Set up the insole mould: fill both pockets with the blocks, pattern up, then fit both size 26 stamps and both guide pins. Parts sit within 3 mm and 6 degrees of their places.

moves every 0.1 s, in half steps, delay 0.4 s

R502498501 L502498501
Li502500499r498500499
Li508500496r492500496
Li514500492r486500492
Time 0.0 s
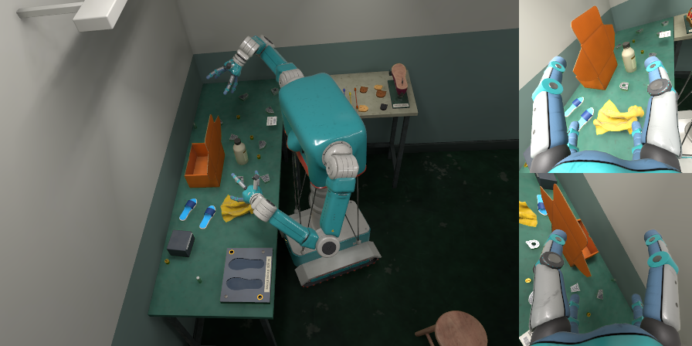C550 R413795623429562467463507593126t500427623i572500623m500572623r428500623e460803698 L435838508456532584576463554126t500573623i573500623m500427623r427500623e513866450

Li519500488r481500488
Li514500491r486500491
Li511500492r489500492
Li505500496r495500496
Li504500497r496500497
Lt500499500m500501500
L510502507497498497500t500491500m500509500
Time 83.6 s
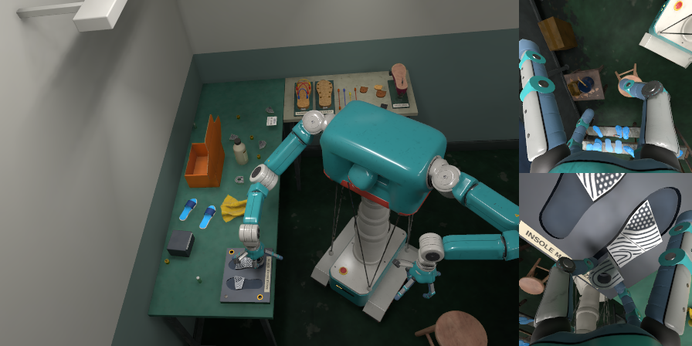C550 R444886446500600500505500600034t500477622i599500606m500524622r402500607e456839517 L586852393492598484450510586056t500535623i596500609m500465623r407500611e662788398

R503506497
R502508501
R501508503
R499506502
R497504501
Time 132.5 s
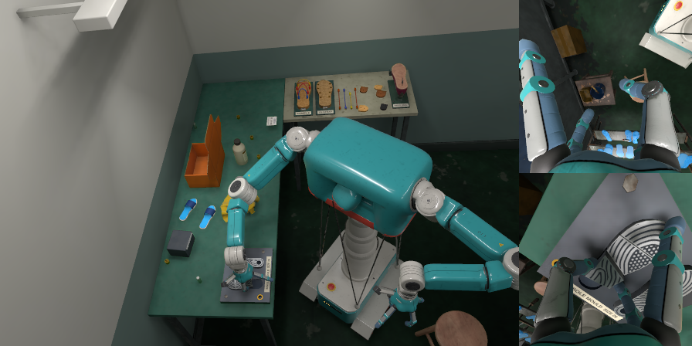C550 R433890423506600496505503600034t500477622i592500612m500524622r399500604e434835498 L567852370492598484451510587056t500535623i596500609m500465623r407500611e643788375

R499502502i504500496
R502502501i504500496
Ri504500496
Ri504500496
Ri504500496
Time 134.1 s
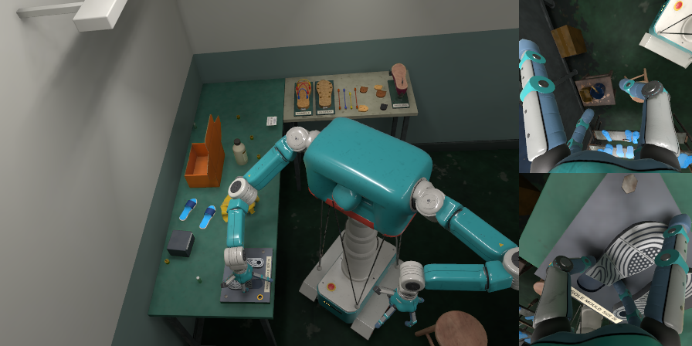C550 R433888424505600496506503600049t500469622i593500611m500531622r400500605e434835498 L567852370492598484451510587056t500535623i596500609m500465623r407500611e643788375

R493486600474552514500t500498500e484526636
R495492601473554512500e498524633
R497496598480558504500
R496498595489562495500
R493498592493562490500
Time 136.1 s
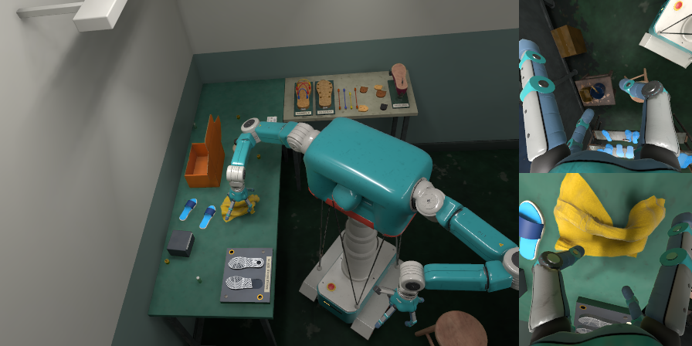C550 R424879516492600496575503433079t500454623i596500608m500546623r403500608e448834587 L567852370492598484451510587056t500535623i596500609m500465623r407500611e643788375

R489500601500560496500
R490502603500556491500
R492508595498548490500
R493516583500540491500
R496522557501528494500
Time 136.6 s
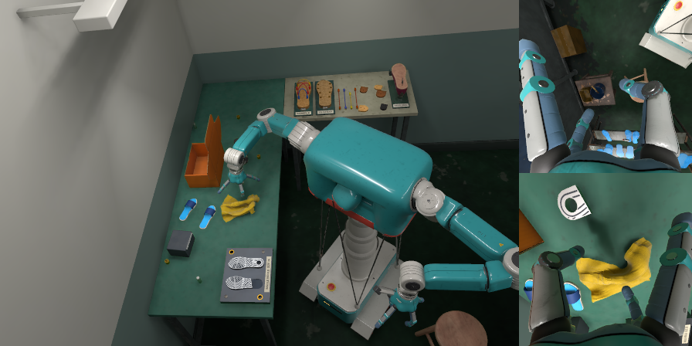C550 R422879542494600500523501403079t500454623i596500608m500546623r403500608e467835600 L567852370492598484451510587056t500535623i596500609m500465623r407500611e643788375

R497524531501516498500
R498518514500508500500
R500508504500504500500r499500499
hold
R500498500r500500499
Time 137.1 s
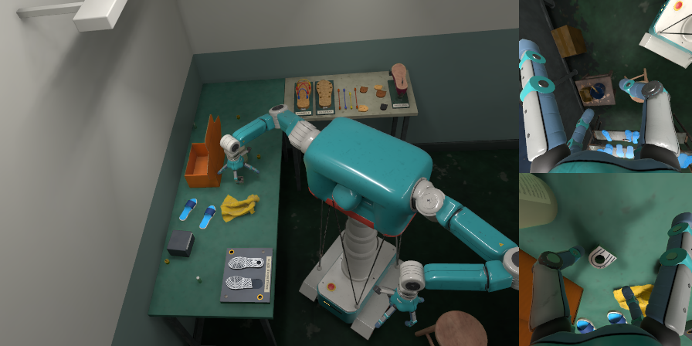C550 R420884561501600500490500401079t500454623i596500608m500546623r404500608e477836604 L567852370492598484451510587056t500535623i596500609m500465623r407500611e643788375

hold
Rr501500500
Rr499500500
hold
Rr500500501
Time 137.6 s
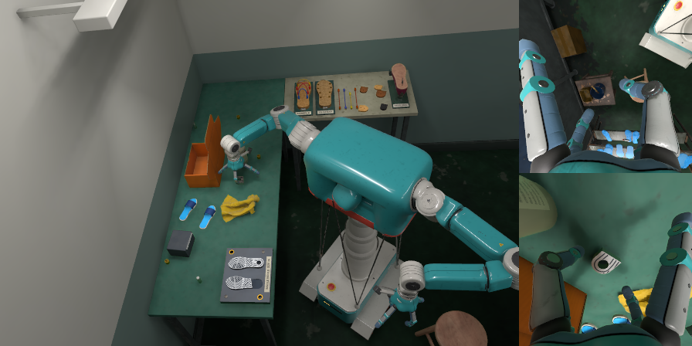C550 R420885562501600500488500401079t500454623i596500608m500546623r404500608e478837604 L567852370492598484451510587056t500535623i596500609m500465623r407500611e643788375

hold
hold
hold
R500498500
R498504499
R498508499500502500500r499500499
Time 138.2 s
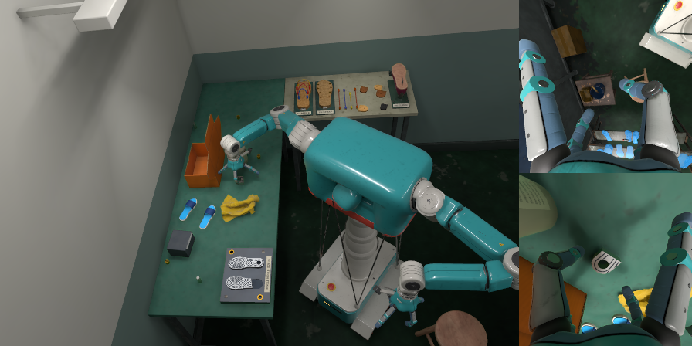C550 R420885562501600500488500401079t500454623i596500608m500546623r404500609e478837604 L567852370492598484451510587056t500535623i596500609m500465623r407500611e643788375

R498508499
R498508499499502502500
R498510499499502502500
R498510499
R498510499500502500500
R500508500r498500498
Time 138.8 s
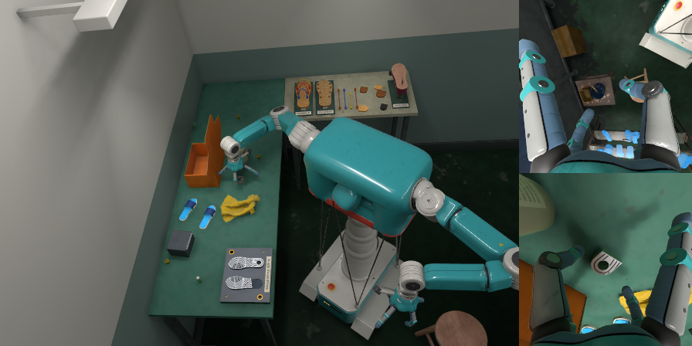C550 R420887562500600500487500401079t500454623i596500608m500546623r405500610e478838603 L567852370492598484451510587056t500535623i596500609m500465623r407500611e643788375

R499508502500502500500
R499510502r497500497
R500510500r498500498
R500510500
R500508500r497500497
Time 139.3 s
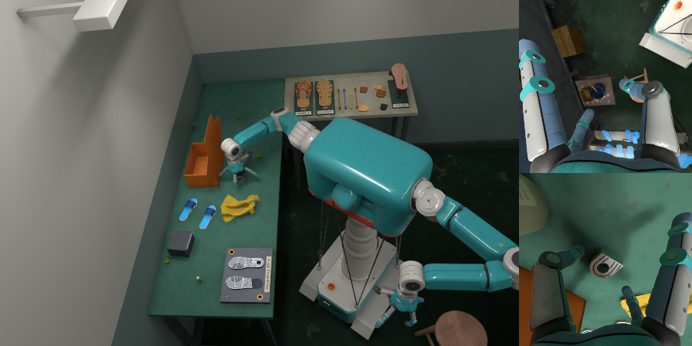C550 R419891561500600500485500401079t500454623i596500608m500546623r405500610e478839603 L567852370492598484451510587056t500535623i596500609m500465623r407500611e643788375

R500508500
R500508500r499500499
R500506500r498500498
R502504501r497500497
Rr497500497
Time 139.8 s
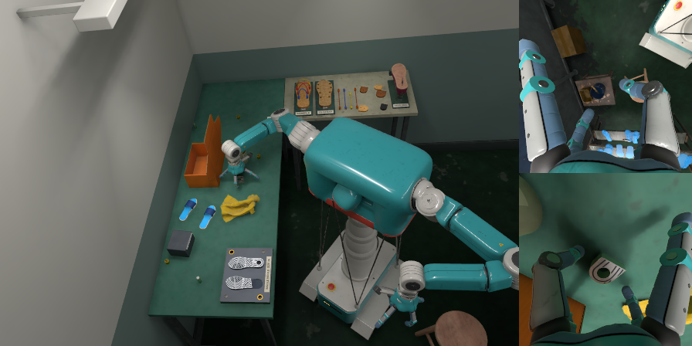C550 R419893561500600500485500401079t500454623i596500608m500546623r405500610e479840602 L567852370492598484451510587056t500535623i596500609m500465623r407500611e643788375

hold
R499498502
hold
Rt500507500m500492500r498500498
R500500500502500501500t500512500m500488500
R500502500t500512500m500488500
Rt500512500m500488500
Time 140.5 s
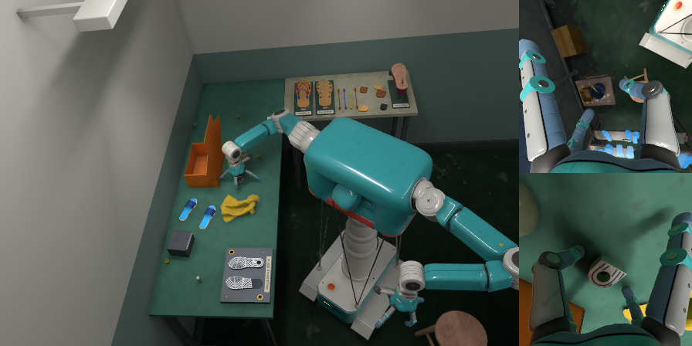C550 R420895562500600500485500401079t500454623i596500608m500546623r406500610e479841602 L567852370492598484451510587056t500535623i596500609m500465623r407500611e643788375

Rt500512500m500488500
Rt500513500m500488500
Rt500503499m500495499r498500498
Rt500510496i497500503m500486494r500500499
Rt500517491i495500504m500475487r502500502
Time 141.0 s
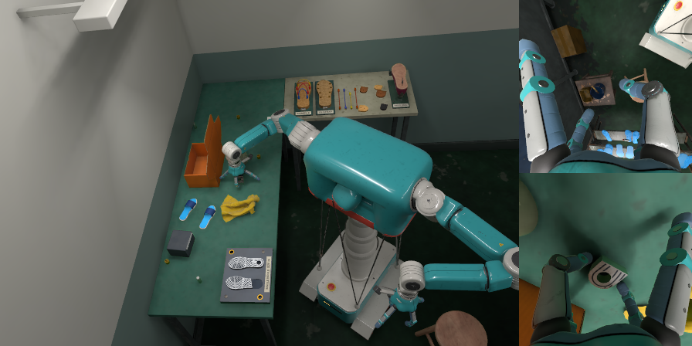C550 R419895562500600501485501401046t500471623i596500608m500530623r406500610e479841602 L567852370492598484451510587056t500535623i596500609m500465623r407500611e643788375

Rt500523488i495500504m500469482r504500503
Ri495500504m500470484r504500503
Rt500521489i495500504r505500503
Ri495500504r506500504
Ri494500504r506500504
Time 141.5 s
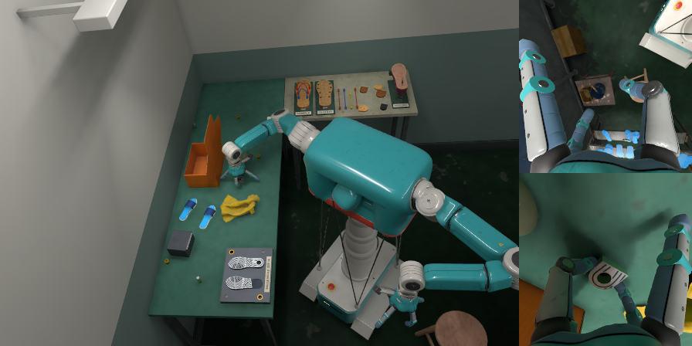C550 R419895562500600501485501401034t500477622i592500612m500525622r410500614e479841602 L567852370492598484451510587056t500535623i596500609m500465623r407500611e643788375

Ri494500504r506500503
hold
Ri496500503r504500502
Ri506500495r490500493
Ri506500496r488500492
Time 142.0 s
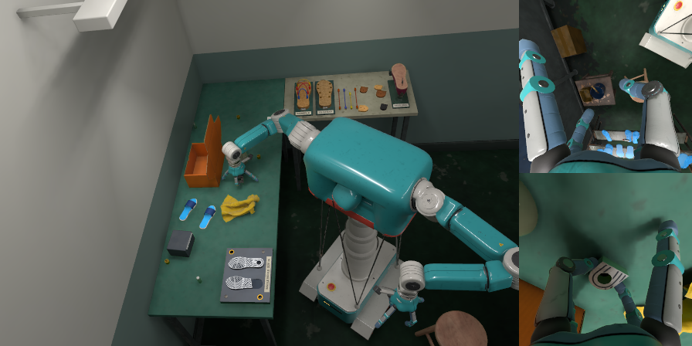C550 R419895562500600501485501401034t500477622i585500617m500525622r417500619e479841602 L567852370492598484451510587056t500535623i596500609m500465623r407500611e643788375

Rr488500492
Ri505500497r489500491
Ri505500496r492500493
hold
Ri504500496
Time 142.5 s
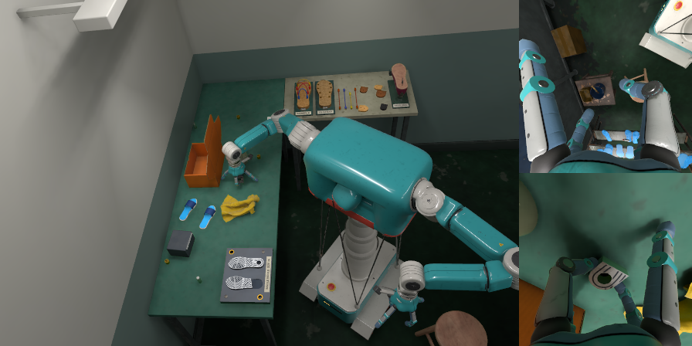C550 R419895561500600501485501401034t500477622i587500616m500525622r410500613e479841602 L567852370492598484451510587056t500535623i596500609m500465623r407500611e643788375

hold
hold
hold
R500484500
R502470496500494500500
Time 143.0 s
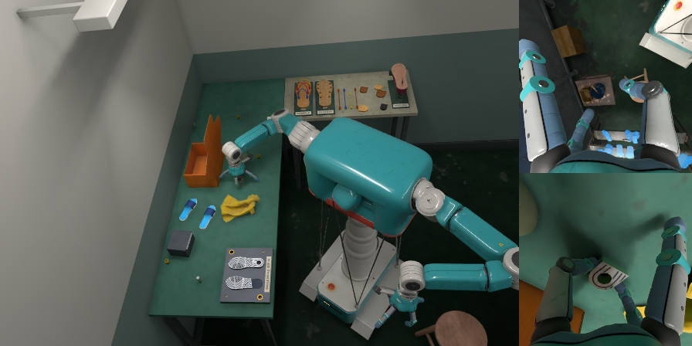C550 R420895561500600501485501401034t500477622i592500612m500525622r403500607e479841602 L567852370492598484451510587056t500535623i596500609m500465623r407500611e643788375

R505450480499474502500
R509436460501456503500
R516444437504444506500
R521462417505438509500
R520478408503436508500
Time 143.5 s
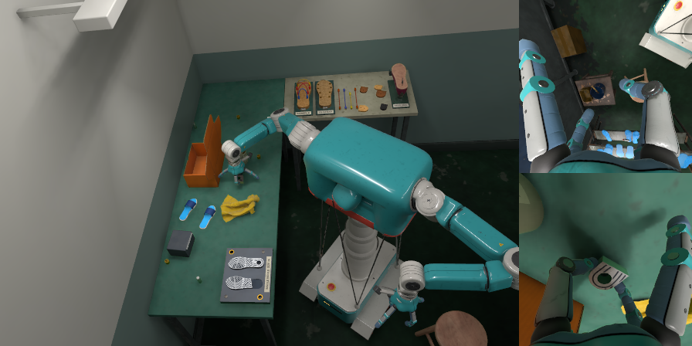C550 R420890560499600500493500400034t500477622i593500611m500525622r403500607e477838603 L567852370492598484451510587056t500535623i596500609m500465623r407500611e643788375

R516486408502436505500
R511492408501434503500
R509494408502434501500
R507496408503434503500
R502496409502434505500
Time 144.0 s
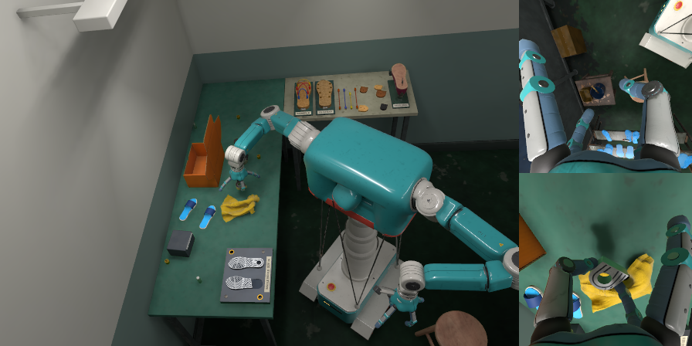C550 R424880538493600501549504413034t500477622i593500611m500525622r402500607e464833599 L567852370492598484451510587056t500535623i596500609m500465623r407500611e643788375

R502496409501434507500
R502496409500434509500
R506496410499434511500
R509496409499436511500
R513494409499436511500
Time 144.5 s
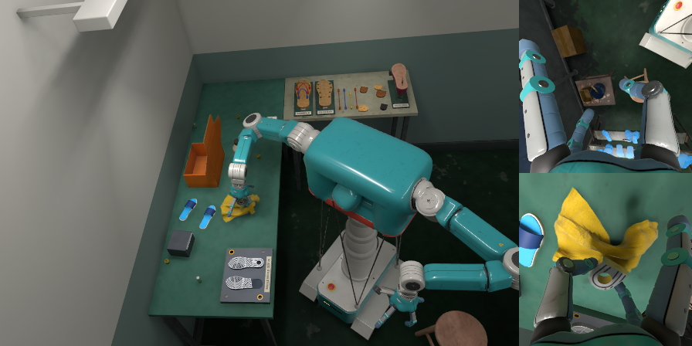C550 R426880512489599498591509460034t500477622i593500611m500525622r402500607e444831584 L567852370492598484451510587056t500535623i596500609m500465623r407500611e643788375

R519492410499436511500
R528488411499436513500
R533486409498438514500
R534484408498438514500
R534486408498440514500
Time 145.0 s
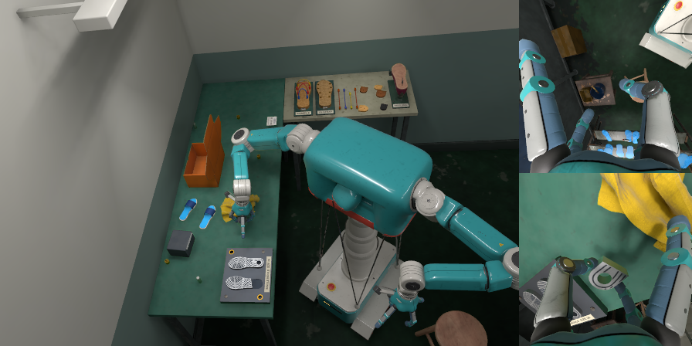C550 R428880487483598489596519520034t500477622i593500611m500525622r402500607e433835564 L567852370492598484451510587056t500535623i596500609m500465623r407500611e643788375

R534488408498440514500
R531492404500442513500
R525496402509444504500
R518500398520446494500
R512506398532450488500
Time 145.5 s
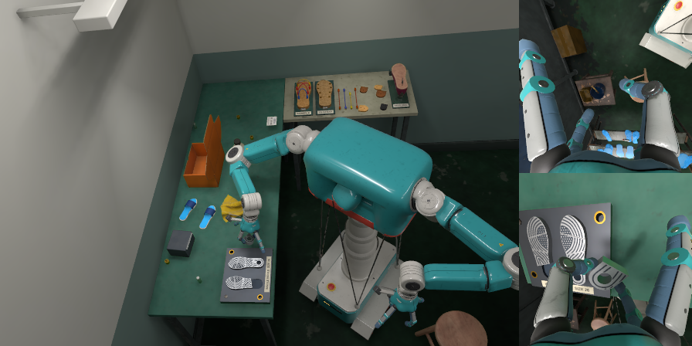C550 R437877461480595476565531569034t500477622i593500611m500525622r402500607e428839542 L567852370492598484451510587056t500535623i596500609m500465623r407500611e643788375

R508512402535454485500
R505520417528462487500
R502528433518470490500
R500528458509478495500
R499522478503486499500
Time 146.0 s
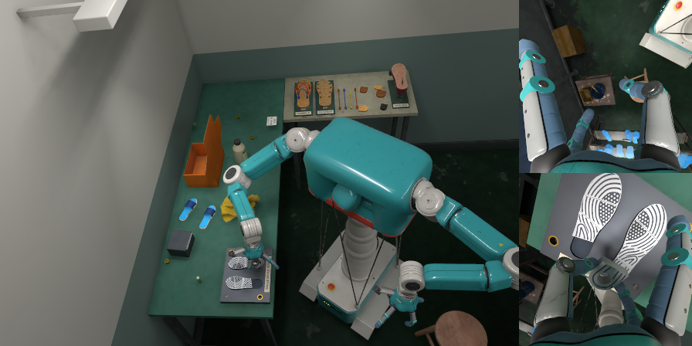C550 R442880431496600493521507598034t500477622i593500611m500525622r402500607e429834508 L567852370492598484451510587056t500535623i596500609m500465623r407500611e643788375

R499514493500492500500
hold
hold
hold
hold
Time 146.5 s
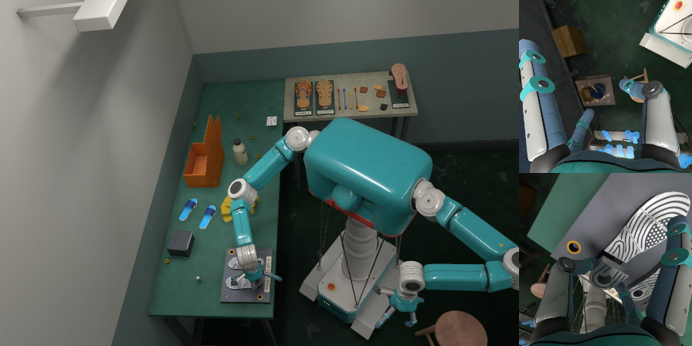C550 R443886423500600500505500600034t500477622i593500611m500525622r402500607e435833495 L567852370492598484451510587056t500535623i596500609m500465623r407500611e643788375

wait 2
R502498501
R501502503
R501506503
R501508503
R502508501
R502508501
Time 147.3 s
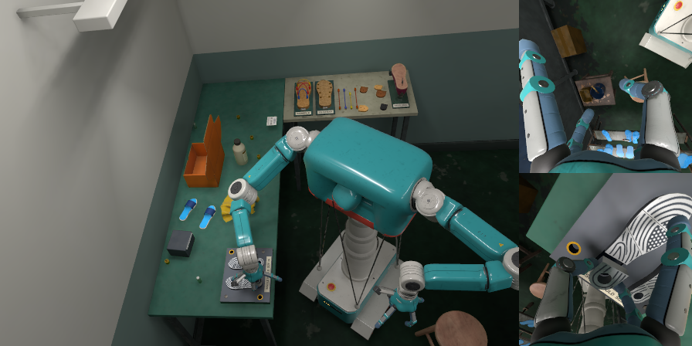C550 R443887423500600500505500600034t500477622i593500611m500525622r402500607e435833495 L567852370492598484451510587056t500535623i596500609m500465623r407500611e643788375

R502506501
R499504502
hold
R497498501
R497498501
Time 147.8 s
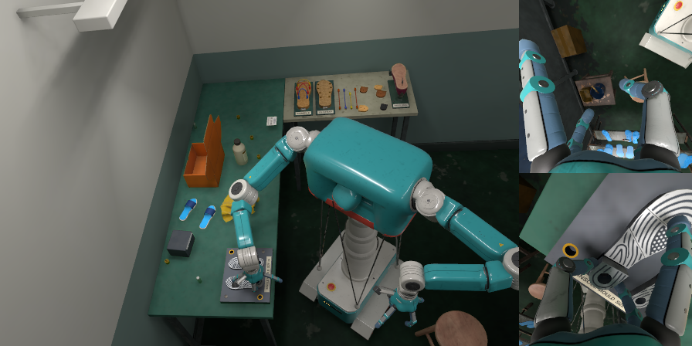C550 R443890423500600500505500600034t500477622i593500611m500525622r402500607e435835495 L567852370492598484451510587056t500535623i596500609m500465623r407500611e643788375

R500500500
R502502501
hold
R499498502
hold
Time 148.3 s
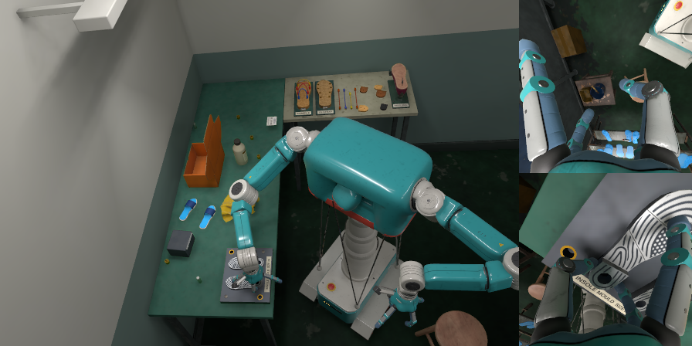C550 R442891423500600500505500600034t500477622i593500611m500525622r402500607e435835495 L567852370492598484451510587056t500535623i596500609m500465623r407500611e643788375

hold
R502498501
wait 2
R502500501t500516492i504500497m500477489
Rt500506498i501500499m500491497
Rt500499500i499500501m500501500r501500500
Rt500498500m500502500r501500500
R501490503t500497499i499500501m500503500r499500499
R501478503t500497500m500504500
R500458500t500492500i501500499m500508500r497500498
R502446501t500493501i502500498m500507501r499500500
